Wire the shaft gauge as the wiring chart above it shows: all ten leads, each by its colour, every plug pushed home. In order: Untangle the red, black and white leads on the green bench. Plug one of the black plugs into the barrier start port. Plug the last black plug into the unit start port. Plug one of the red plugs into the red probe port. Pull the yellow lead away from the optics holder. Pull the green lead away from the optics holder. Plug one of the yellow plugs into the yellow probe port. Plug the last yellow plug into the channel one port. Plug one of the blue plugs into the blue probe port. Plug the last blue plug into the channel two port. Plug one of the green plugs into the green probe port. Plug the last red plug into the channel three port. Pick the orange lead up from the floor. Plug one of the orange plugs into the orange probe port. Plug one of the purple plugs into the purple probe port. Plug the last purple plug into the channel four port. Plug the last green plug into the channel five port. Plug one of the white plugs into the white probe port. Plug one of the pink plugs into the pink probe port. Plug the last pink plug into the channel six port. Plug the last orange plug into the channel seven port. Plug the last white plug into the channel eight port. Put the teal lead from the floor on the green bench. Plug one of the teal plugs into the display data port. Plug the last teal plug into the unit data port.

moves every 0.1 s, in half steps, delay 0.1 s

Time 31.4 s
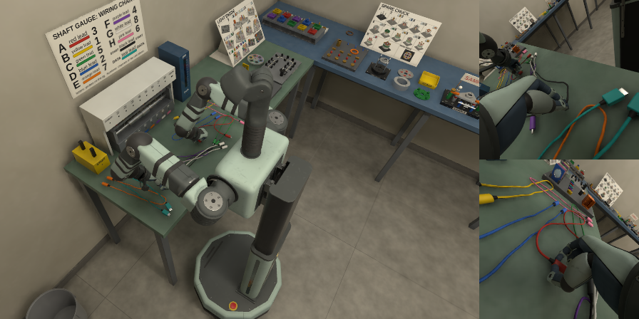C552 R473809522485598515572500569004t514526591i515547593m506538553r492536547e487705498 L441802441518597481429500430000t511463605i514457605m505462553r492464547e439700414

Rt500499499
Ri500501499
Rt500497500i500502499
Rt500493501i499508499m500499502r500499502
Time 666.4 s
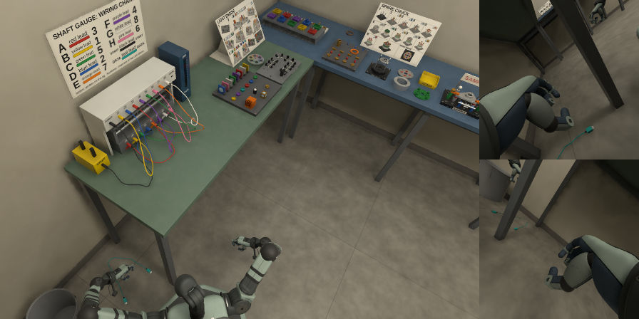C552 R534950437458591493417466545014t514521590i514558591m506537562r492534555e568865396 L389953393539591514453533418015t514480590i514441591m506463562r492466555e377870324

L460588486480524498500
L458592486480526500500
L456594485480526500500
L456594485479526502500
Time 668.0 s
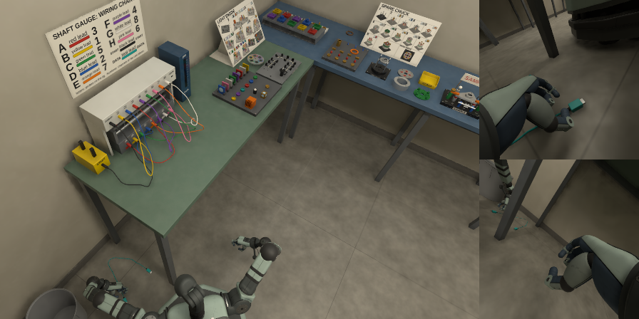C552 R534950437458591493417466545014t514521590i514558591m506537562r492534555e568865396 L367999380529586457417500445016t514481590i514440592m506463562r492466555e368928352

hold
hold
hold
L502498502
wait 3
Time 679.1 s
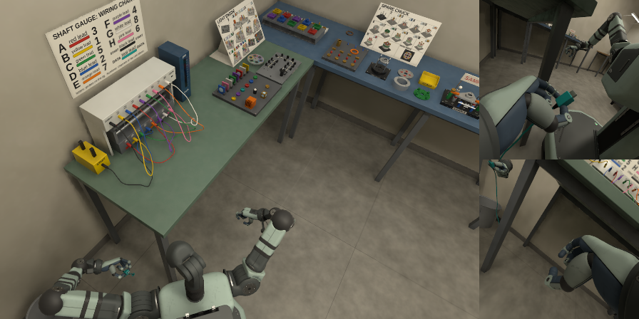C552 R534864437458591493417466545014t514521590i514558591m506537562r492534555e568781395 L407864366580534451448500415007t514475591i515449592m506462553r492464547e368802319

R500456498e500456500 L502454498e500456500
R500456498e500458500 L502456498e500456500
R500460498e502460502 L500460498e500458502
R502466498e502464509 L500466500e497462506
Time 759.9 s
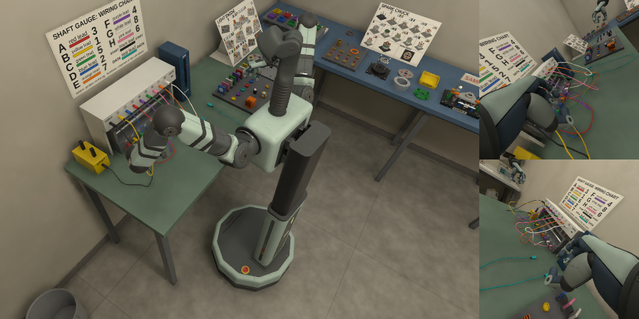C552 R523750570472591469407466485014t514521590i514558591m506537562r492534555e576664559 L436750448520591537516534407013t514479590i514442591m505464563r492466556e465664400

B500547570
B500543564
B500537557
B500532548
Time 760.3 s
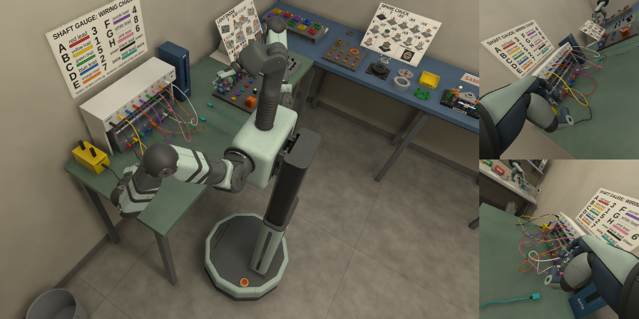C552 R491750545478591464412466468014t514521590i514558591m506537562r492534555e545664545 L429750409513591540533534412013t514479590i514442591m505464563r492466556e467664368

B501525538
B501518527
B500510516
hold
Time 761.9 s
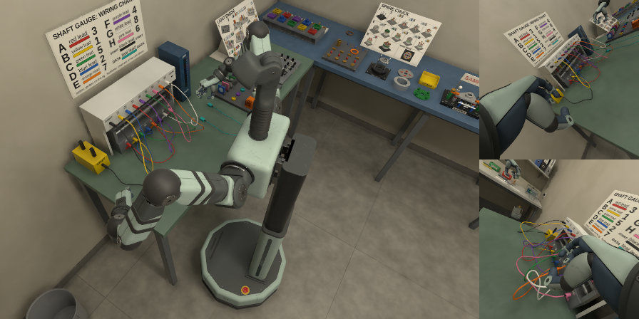C552 R480753537479591464411467470016t514519590i514560591m506537562r492534555e533666538 L429750392509591541541534415013t514479590i514442591m505464563r492466556e470664354

R517540540497538493500
R516542542497540493500
R516542542497538493500
R514542542495538495500
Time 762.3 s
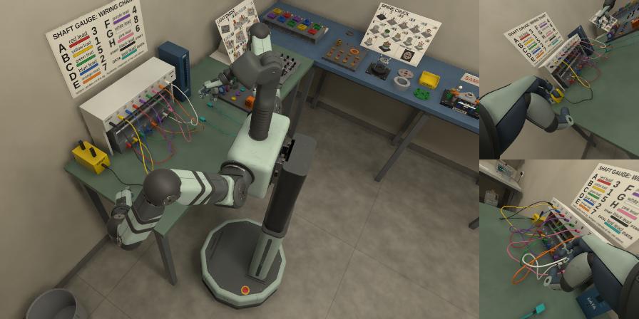C552 R482762545474591468404471496016t514519590i514560591m506537562r492534555e535670542 L429750392509591541541534415013t514479590i514442591m505464563r492466556e470664354

R514540542495540495500
R517540540494540497500
R517542540494538497500
R517542540494538497500
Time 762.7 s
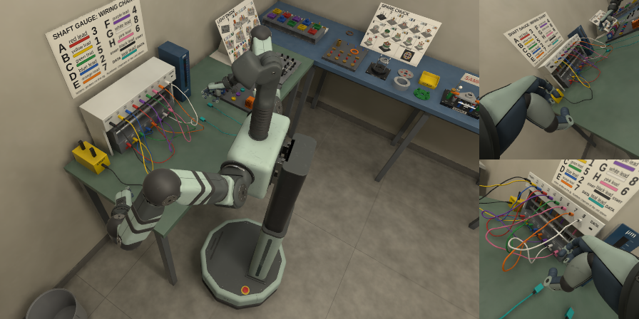C552 R485771554468590472406474524016t514519590i514560591m506537562r492534555e538675547 L429750392509591541541534415013t514479590i514442591m505464563r492466556e470664354

R514540542494538497500
R515540540494540497500
R515540540494540497500
R515540540494538499500
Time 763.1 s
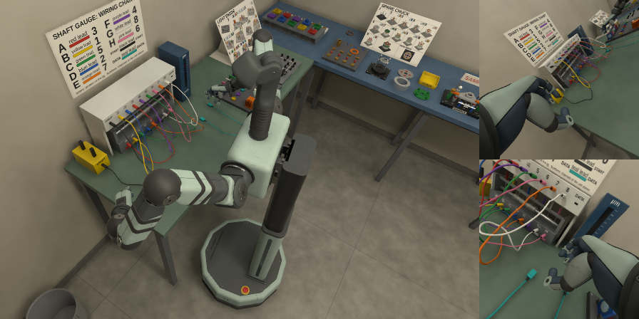C552 R487779563463590477417478551016t514519590i514560591m506537562r492534555e540681551 L429750392509591541541534415013t514479590i514442591m505464563r492466556e470664354

R515540540494538499500
R515540540494538499500
R514534533494538499500
R511528527494540501500
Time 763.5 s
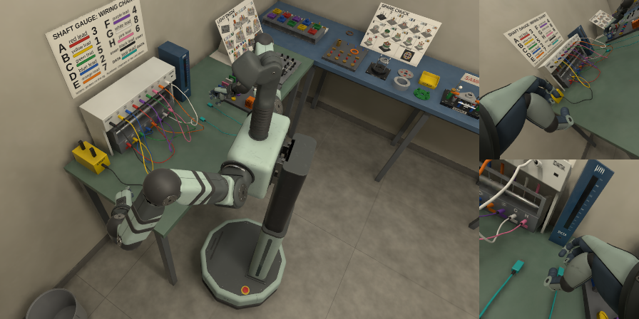C552 R489788572458589483433482572016t514519590i514560591m506537562r492534555e542687554 L429750392509591541541534415013t514479590i514442591m505464563r492466556e470664354

R509518516494540501500
R506510509494538501500
R503506505493538503500
R503506505493538503500
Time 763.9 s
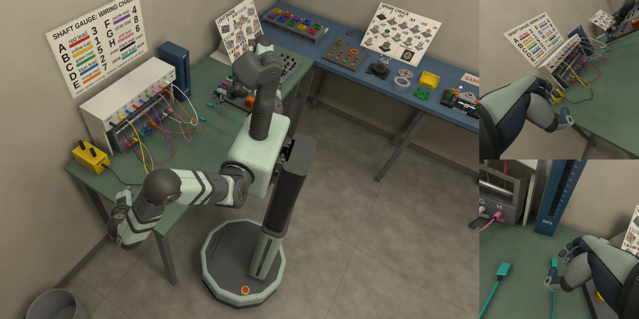C552 R490791575454588490453485587016t514519590i514560591m506537562r492534555e542689555 L429750392509591541541534415013t514479590i514442591m505464563r492466556e470664354

R505506505495538503500
R505506505495538503500
R506508503493540503500
R504508503493540505500e502506502
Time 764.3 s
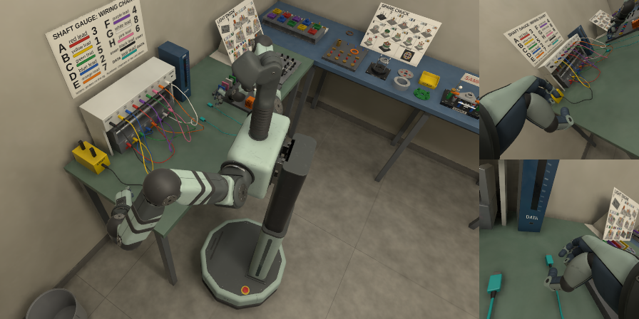C552 R491793576451587500483490598016t514519590i514560591m506537562r492534555e541689554 L429750392509591541541534415013t514479590i514442591m505464563r492466556e470664354

R504506503495538505500e509514506
R505506505495538505500
R505506505495538505500
R505508505495540505500
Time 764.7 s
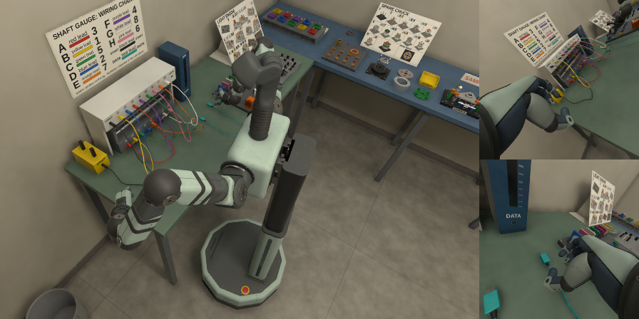C552 R491794578448585511510494599016t514519590i514560591m506537562r492534555e543693556 L429750392509591541541534415013t514479590i514442591m505464563r492466556e470664354

R505506505497540506500
R507506507499540506500
R505506505499538506500
R501508504497538506500
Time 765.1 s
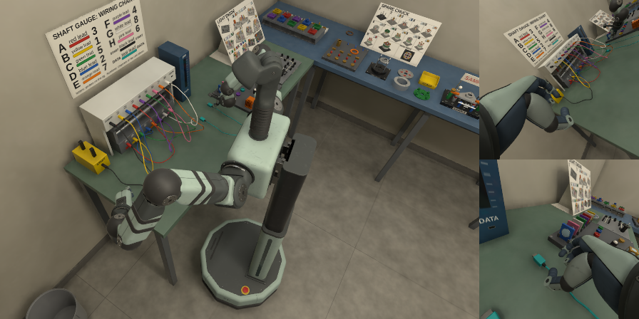C552 R492796579450583523537497593016t514519590i514560591m506537562r492534555e539704558 L429750393509591541541534415013t514479590i514442591m505464563r492466556e470664354

R497514507499534506500
R494520511499528504500
R490526510500516502500
R488524510500508502500
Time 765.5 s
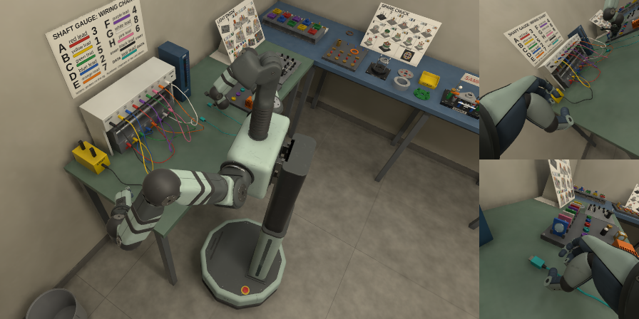C552 R490799581452582531554499584016t514519590i514560591m506537562r492534555e529706557 L429750392509591541541534415013t514479590i514442591m505464563r492466556e470664354

R493516507
hold
hold
hold
R502498498
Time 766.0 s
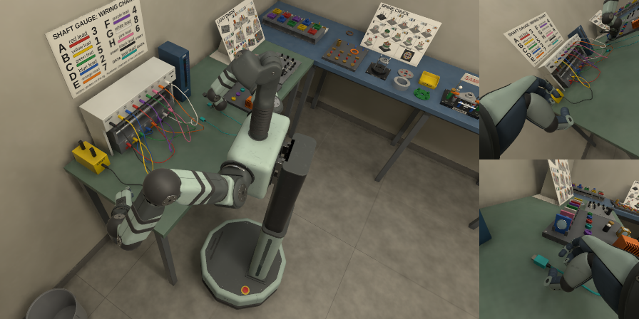C552 R489802582452582532556500583016t514519590i514560591m506537562r492534555e524709556 L429750392509591541541534415013t514479590i514442591m505464563r492466556e470664354

R502500500
R494506509500502500500
R488514518502506502500
R486522522502506502500
R486526522502506502500
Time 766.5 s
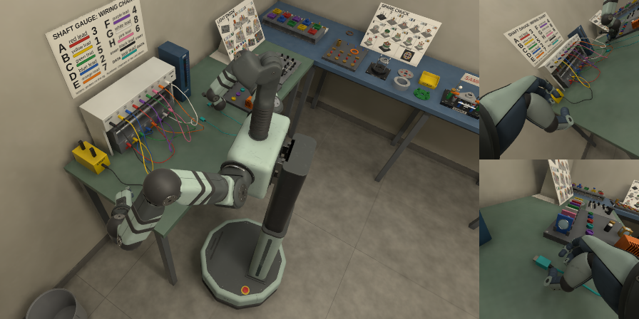C552 R487804585453581534558500581016t514519590i514560591m506537562r492534555e522711555 L429750392509591541541534415013t514479590i514442591m505464563r492466556e470664354

R491524515
R497522506
R500518502
R500514500
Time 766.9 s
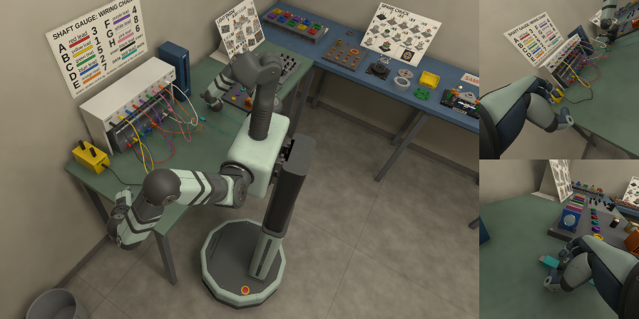C552 R485809588453581535560500580016t514519590i514560591m506537562r492534555e519714554 L429750392509591541541534415013t514479590i514442591m505464563r492466556e470664354

R500508500
hold
hold
hold
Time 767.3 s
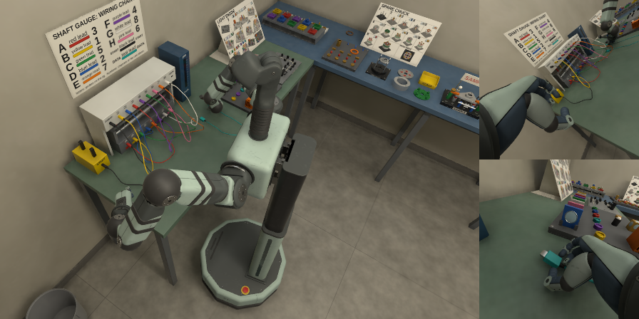C552 R485811588453581535560500580016t514519590i514560591m506537562r492534555e518715554 L429750392509591541541534415013t514479590i514442591m505464563r492466556e470664354

R500500502t500503500i500497500
R498498502t500505500i500495500
hold
Ri500495500
Rt500502500i500495500
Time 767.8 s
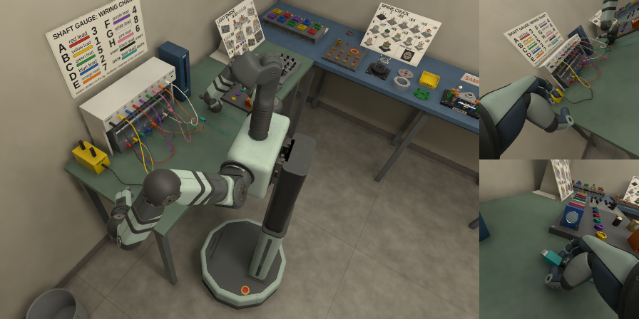C552 R484811588453581535560500580010t514523590i514555591m506537562r492534555e518715553 L429750392509591541541534415013t514479590i514442591m505464563r492466556e470664354

Ri500495500
Rt500499500i500499500
R502498500t501504498i501495497m500500499r500500499
R502488500t501509496i502491495m500500497r500500497
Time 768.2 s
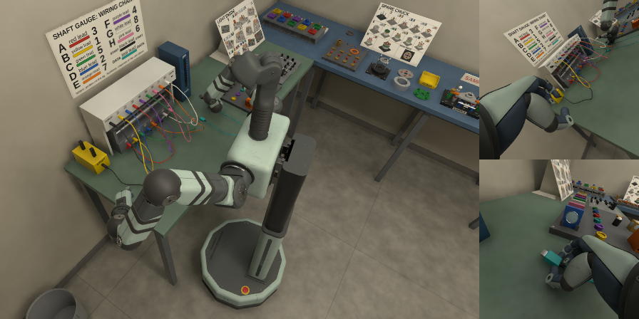C552 R484810588453581535559500580008t514524590i515552591m506537562r492534555e518715554 L429750392509591541541534415013t514479590i514442591m505464563r492466556e470664354

R502476500t501512495i502488494
R502462498t501512495m500500497
R502456498m500500497r500500498
R502470500r500500498
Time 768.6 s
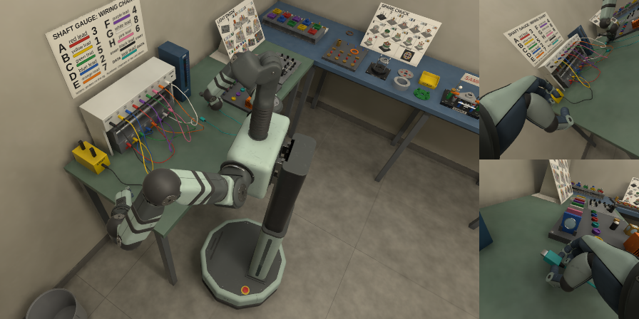C552 R484804588453581535559500580006t515525590i515551592m506537558r492534552e521710555 L429750392509591541541534415013t514479590i514442591m505464563r492466556e470664354

R502488500m500500497r500500498
hold
Rm500500498r500500498
hold
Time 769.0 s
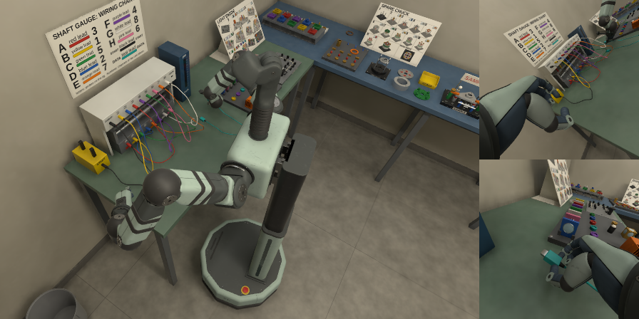C552 R484803588453581535559500580006t515525590i515551592m506537555r492534550e521709555 L429750392509591541541534415013t514479590i514442591m505464563r492466556e470664354

Rm500501498r500501498
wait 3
Rr500501499
hold
R492498498500498498500t501514493i503486492r500501499
R474496495498492491500
R454492495496488487500t501515492i503485491
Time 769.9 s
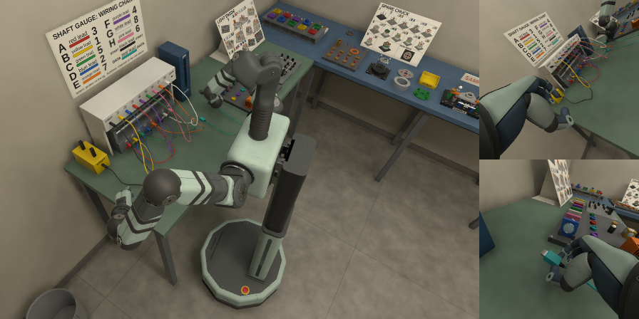C552 R483803588453581535559500581007t515525590i515551592m506538553r492536547e521709554 L429750392509591541541534415013t514479590i514442591m505464563r492466556e470664354

R436492496495484483500
R428496502497484483500t502515493
R433502511498490489500
R449506521499496496500
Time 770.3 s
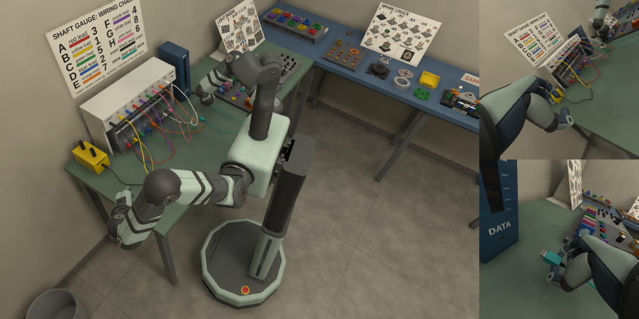C552 R470802588460587528549495587006t514525590i516551592m506538553r492536547e510709549 L429750392509591541541534415013t514479590i514442591m505464563r492466556e470664354

R463504521
R477502516
hold
R500500500
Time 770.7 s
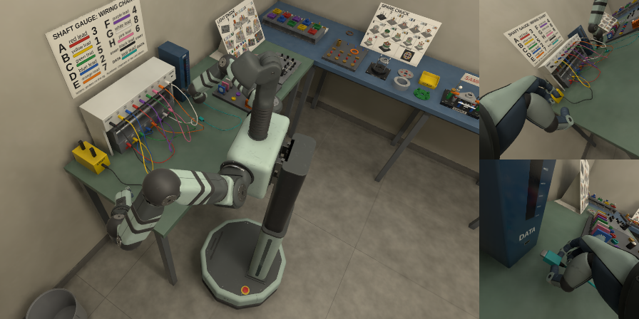C552 R462803591460588527549495587007t514525590i516551592m506538553r492536547e506711547 L429750392509591541541534415013t514479590i514442591m505464563r492466556e470664354

hold
hold
hold
R499502504501504504500
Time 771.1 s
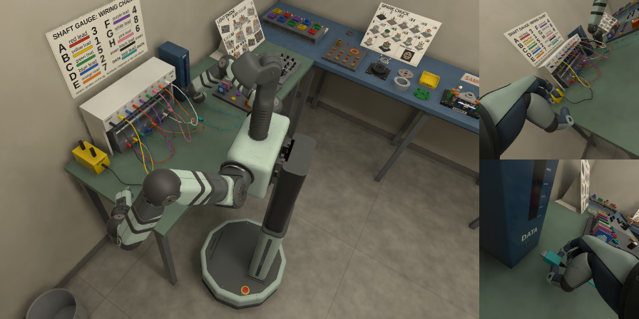C552 R462803591460588527549495587007t514525590i516551592m506538553r492536547e507711547 L429750392509591541541534415013t514479590i514442591m505464563r492466556e470664354

R495504507502510509500
R490504508504512513500
R493504507504512513500
R495502503
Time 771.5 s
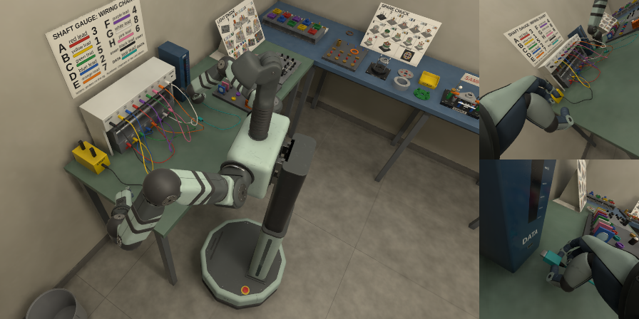C552 R460804593457585531555497584007t514525590i516551592m506538553r492536547e505714546 L429750392509591541541534415013t514479590i514442591m505464563r492466556e470664354

R500500502
hold
hold
R493498505t503516492i502484490
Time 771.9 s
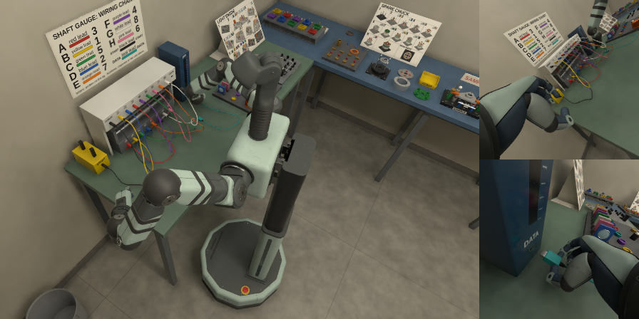C552 R460804593456584532556498583007t514525590i516551592m506538553r492536547e505714546 L429750392509591541541534415013t514479590i514442591m505464563r492466556e470664354

R482498511502502500500
R481500513t503517492i502483490
R488500510
R495498505493500505500t502517491
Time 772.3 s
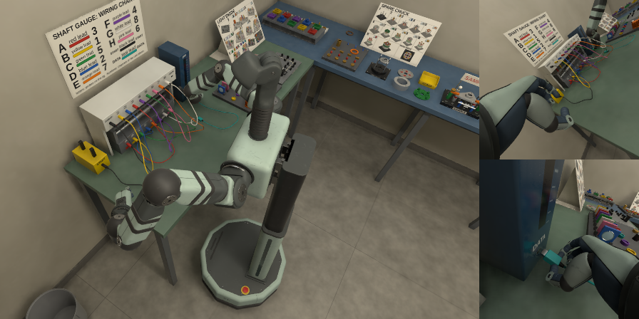C552 R457804595456583534557497582007t515525591i516551592m506538553r492536547e503716544 L429750392509591541541534415013t514479590i514442591m505464563r492466556e470664354

R498498502491500506500
R500496502502500498500
R500498502516500489500
R498500502518500489500
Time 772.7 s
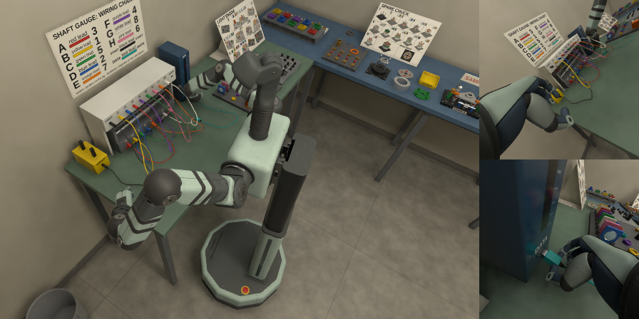C552 R456804596456583533557498582007t515525591i516551592m506538553r492536547e503716545 L429750392509591541541534415013t514479590i514442591m505464563r492466556e470664354

R496498499509500496500
R496498499497500504500
R498496502488500508500
hold
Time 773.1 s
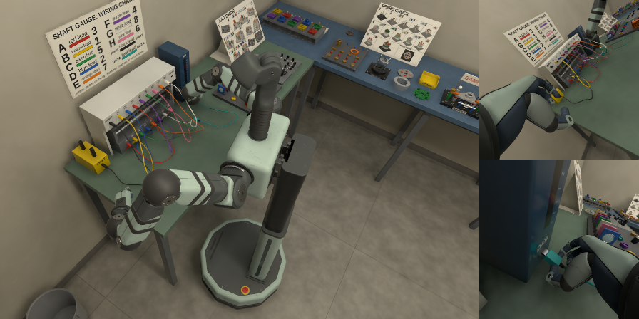C552 R456804596457583535557495582007t515525591i516551592m506538553r492536547e501718543 L429750392509591541541534415013t514479590i514442591m505464563r492466556e470664354

R500496502495500503500
R498498500
hold
hold
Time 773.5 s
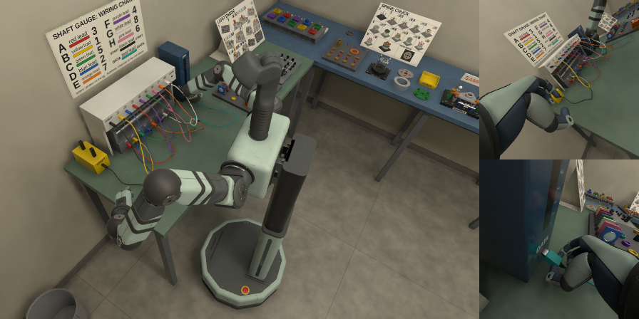C552 R456804596456583533557497582007t515525591i516551592m506538553r492536547e502717543 L429750392509591541541534415013t514479590i514442591m505464563r492466556e470664354

hold
R503498496
R507498493
R512498492
